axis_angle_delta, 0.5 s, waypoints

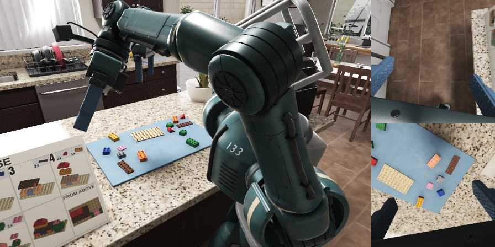R 330 -401 399, 5 1 -100, 34 94 3, 110. L 433 96 451, 39 49 -78, 28 -87 -41, 110. Base. Camera 300 500 646, -13 -88 -46, -99 14 1

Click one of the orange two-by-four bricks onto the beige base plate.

right position: -3.3 -9.0 -8.4; rotation: 0.21 0.01 -0.98 32.4
left position: 0.0 0.0 0.0
